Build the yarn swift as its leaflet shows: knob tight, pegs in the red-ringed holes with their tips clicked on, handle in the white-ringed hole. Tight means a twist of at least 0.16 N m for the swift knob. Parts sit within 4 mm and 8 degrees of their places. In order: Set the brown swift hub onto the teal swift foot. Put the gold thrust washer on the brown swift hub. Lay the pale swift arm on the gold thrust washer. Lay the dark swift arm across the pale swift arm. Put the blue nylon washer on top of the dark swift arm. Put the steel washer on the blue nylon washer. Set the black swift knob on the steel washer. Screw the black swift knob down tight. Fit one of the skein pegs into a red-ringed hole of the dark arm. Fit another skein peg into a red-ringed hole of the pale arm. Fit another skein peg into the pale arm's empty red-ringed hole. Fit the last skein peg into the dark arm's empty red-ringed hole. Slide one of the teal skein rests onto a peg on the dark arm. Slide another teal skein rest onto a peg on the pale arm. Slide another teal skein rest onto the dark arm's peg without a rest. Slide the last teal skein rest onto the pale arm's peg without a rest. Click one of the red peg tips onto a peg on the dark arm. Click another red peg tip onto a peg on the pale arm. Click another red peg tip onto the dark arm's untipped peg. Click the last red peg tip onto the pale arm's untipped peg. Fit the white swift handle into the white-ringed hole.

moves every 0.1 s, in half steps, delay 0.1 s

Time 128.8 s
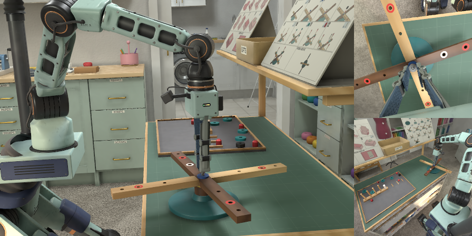C512 R515586501500600500477500597022e433492521

R500522500
R500518500
hold
hold
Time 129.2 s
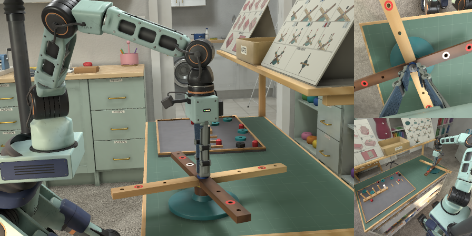C512 R515589501500600500477500597022e433493520

hold
R500500500502500499516
hold
R500500500500500500500
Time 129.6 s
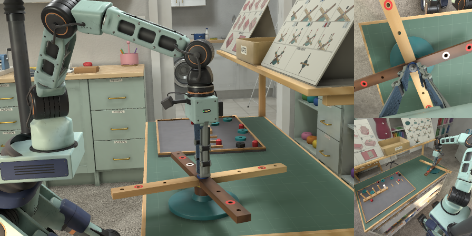C512 R515589501500600501477499597029e433493520

hold
R501490502500498500500
R504470507499494503500
R512458519497486504500
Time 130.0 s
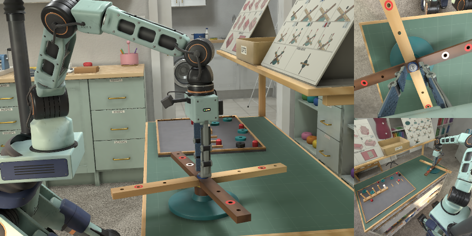C512 R515588502500600501476499597038e433493520

R523456536498476505500
R529464548497468508500
R530478554496466509500
R530488559496462509500
